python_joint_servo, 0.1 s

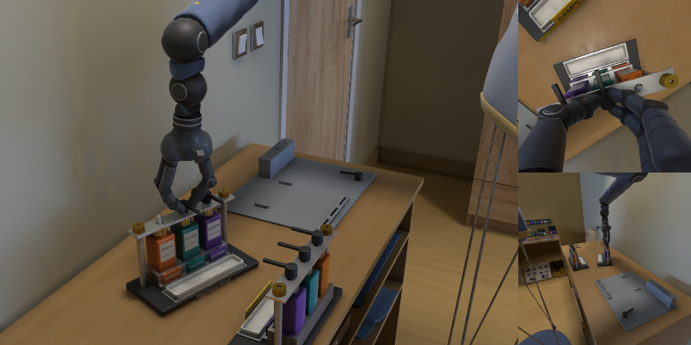R joints 88 29 -106 93 -71 -6 133, 805 -128 189, 7 0 -100, 94 35 6, 9, tips 0 -16 175, 15 14 177, -15 17 178. Torso joints 883. Base. Camera 705 1091 841, -5 -90 -43, -100 5 1
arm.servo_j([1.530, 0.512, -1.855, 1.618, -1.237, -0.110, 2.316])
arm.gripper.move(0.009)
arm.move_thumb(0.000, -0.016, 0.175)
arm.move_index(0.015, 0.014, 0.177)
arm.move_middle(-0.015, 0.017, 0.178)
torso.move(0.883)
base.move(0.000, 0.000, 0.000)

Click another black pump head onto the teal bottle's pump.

arm.servo_j([1.531, 0.514, -1.852, 1.621, -1.241, -0.108, 2.318])
arm.gripper.move(0.000)
arm.move_thumb(0.000, -0.017, 0.175)
arm.move_index(0.015, 0.015, 0.177)
arm.move_middle(-0.015, 0.018, 0.178)
